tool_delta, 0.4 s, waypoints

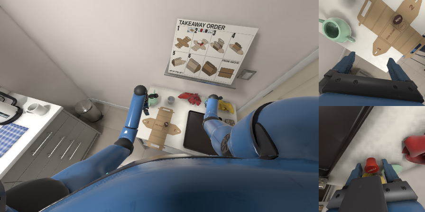R 481 885 519, 28 94 19, -58 0 81, 61. L -97 713 416, 6 100 7, 12 6 -99, 94. Base. Camera 906, 0 85 52, 100 0 0

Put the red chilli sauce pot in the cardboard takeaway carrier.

R500500500500500500473 L500500500 B500500500
